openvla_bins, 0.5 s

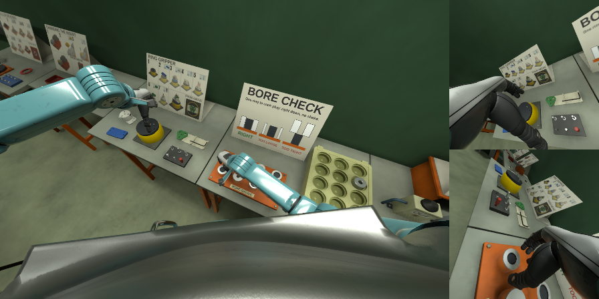R 2 84 748, 1 53 85, -46 -75 47, 57, tips 15 11 124, 21 82 125, 4 82 125. L -258 -117 565, 0 53 85, 11 84 -53, 96, tips 15 12 123, 21 -106 124, 4 -106 125. Base. Camera 1623, 0 -53 -85

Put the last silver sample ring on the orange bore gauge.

220 128 109 129 150 164 150 128 128 128 128 128 128 128 128 128 128 128 128 128 128 128 255 128 128 128 128 128 128 128 128 128 128 128 128
